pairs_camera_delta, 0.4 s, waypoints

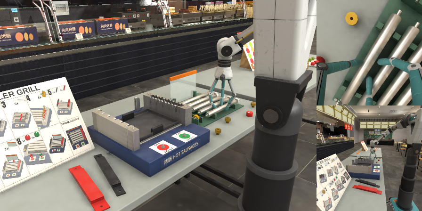R 308 5 1357, 2 93 37, -70 -25 67, 45, tips 0 -29 199, 25 14 199, -25 14 200. Base. Camera 1326, -2 -93 -37

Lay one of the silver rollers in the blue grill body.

position x=+0 y=+0 z=+0 grip=-13 thumb thumb_x=+0 thumb_y=+5 thumb_z=+0 index index_x=-6 index_y=-3 index_z=+0 middle middle_x=+7 middle_y=-4 middle_z=+0 | base forward=+0 left=+0 turn_left=+0.0
